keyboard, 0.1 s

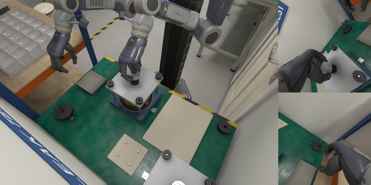R -296 518 471, 7 100 -5, -57 0 -82, 37, tips 15 21 124, 24 73 125, 6 73 125, -10 40 66, -22 39 60. L -30 493 406, 17 97 -18, 65 3 76, 37, tips 16 -19 124, 23 -70 126, 6 -71 126, -10 -43 56, -22 -42 50. Base. Camera 691, -1 84 54, 100 2 0

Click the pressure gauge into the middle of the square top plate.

L> x15
